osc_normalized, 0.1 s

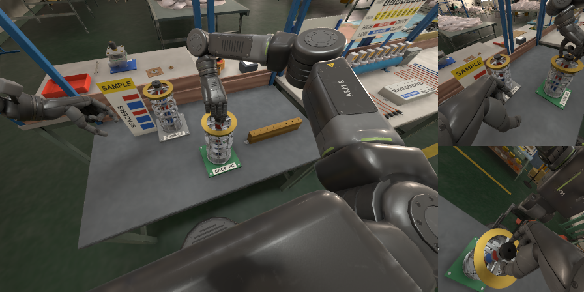R 448 -173 300, 0 0 -100, -100 1 0, 30, tips 15 15 124, 15 78 126, 7 43 75, -10 40 66, -21 39 59. L 483 183 341, -25 -44 -86, -87 50 -1, 28, tips 15 -17 124, 15 -77 125, 6 -44 74, -10 -40 66, -22 -39 60. Base. Head -21 54. Camera 67 -25 682, 53 -21 -82, -36 -93 1

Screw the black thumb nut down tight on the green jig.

[0.000, 0.000, 0.000, 0.001, 0.001, -0.007, 0.39, 0.000, 0.018, 0.000, 0.000, -0.016, 0.000, 0.000, 0.000, 0.000, 0.000, 0.000, 0.000, 0.000, 0.000, 0.000, 0.000, 0.000, 0.000, 0.000, 0.000, 0.000, 0.41, 0.000, 0.000, 0.000, 0.000, 0.000, 0.000, 0.000, 0.000, 0.000, 0.000, 0.000, 0.000, 0.000, 0.000, 0.000, 0.000, 0.000, 0.000, 0.000, 0.000]
